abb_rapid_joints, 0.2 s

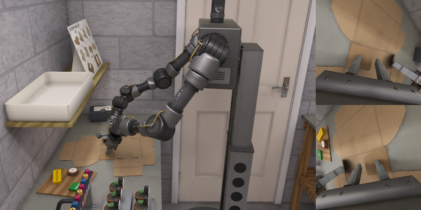R joints 39 3 -28 38 -48 -31 58, 616 -50 46, 23 51 -83, 20 -86 -47, 40. L joints 30 15 -48 69 -32 -37 98, 585 86 46, 43 -35 -83, 20 -86 47, 40. Torso joints 938. Camera 141 1475 871, 11 -92 -37, -99 -13 1
T_ROB_R: MoveAbsJ [38.9,2.8,-27.8,37.9,-48.0,-30.6,58.2], vmax, fine, tool0;
T_ROB_R: g_MoveTo 40.1;
T_ROB_L: MoveAbsJ [29.7,15.4,-47.6,68.8,-32.3,-37.3,97.7], vmax, fine, tool0;
T_ROB_L: g_MoveTo 40.4;
Set_torso [938.5];

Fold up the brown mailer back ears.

T_ROB_R: MoveAbsJ [38.2,6.4,-28.7,48.8,-51.4,-39.8,63.7], vmax, fine, tool0;
T_ROB_L: MoveAbsJ [30.7,18.3,-45.7,76.1,-41.4,-47.4,103.6], vmax, fine, tool0;
